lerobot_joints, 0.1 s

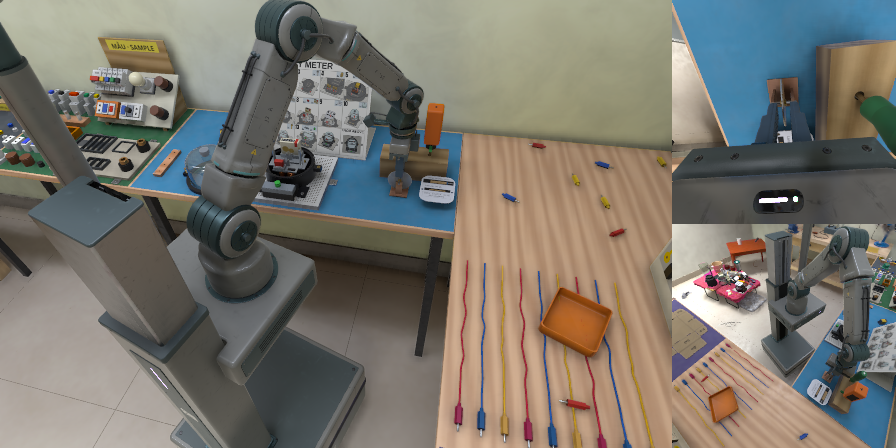R joints 9 33 -15 103 12 45 -135, 535 -177 76, -1 0 -100, 96 27 -1, 14. Torso joints 455. Base. Camera -325 -519 824, 58 38 -72, 50 -87 -6
{"j1.pos": 8.7, "j2.pos": 33.5, "j3.pos": -15.3, "j4.pos": 103.3, "j5.pos": 11.6, "j6.pos": 45.0, "j7.pos": -135.4, "grip.pos": 13, "t1.pos": 455.0, "forward.pos": 0.0, "left.pos": 0.0, "turn_left.pos": 0.0}

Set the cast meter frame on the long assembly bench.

{"j1.pos": 7.3, "j2.pos": 30.8, "j3.pos": -17.3, "j4.pos": 102.1, "j5.pos": 11.4, "j6.pos": 49.1, "j7.pos": -135.3, "grip.pos": 13, "t1.pos": 454.8, "forward.pos": 0.0, "left.pos": 0.0, "turn_left.pos": 0.0}
